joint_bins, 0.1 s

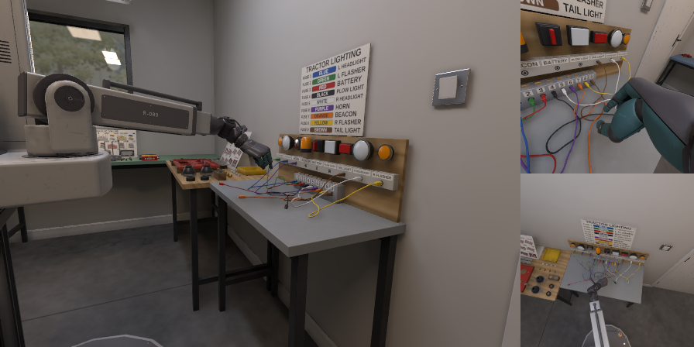R joints -15 84 48 -47 -58 108, 709 56 924, 49 10 -87, 37 -92 10, 6, tips 15 30 122, 15 65 123, 6 36 87, -8 32 78, -18 32 70. Torso joints 633. Base. Camera 88 -805 1074, 56 81 -17, 83 -56 2

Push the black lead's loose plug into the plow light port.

128 128 128 128 128 128 15 128 128 128 128 128 128 128 128 128 128 128 128 128 128 128 128 128 128 128
